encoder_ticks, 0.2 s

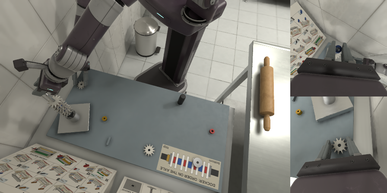R joints -2 72 59 17 99 32 45, 594 -48 36, 50 55 -67, 74 -67 0, 49. L joints 1 43 26 56 65 26 95, 716 107 344, 64 -39 -67, -52 -85 0, 22. Torso joints 816. Base. Camera 593 533 849, -26 -33 -91, -80 61 1
2021,2867,2720,2241,3178,2417,2555,49,2054,2536,2348,2680,2789,2341,3124,22,816,0,0,2048

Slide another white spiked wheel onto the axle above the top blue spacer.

2021,2867,2722,2238,3181,2417,2552,32,2054,2547,2365,2664,2814,2336,3097,19,816,0,0,2048
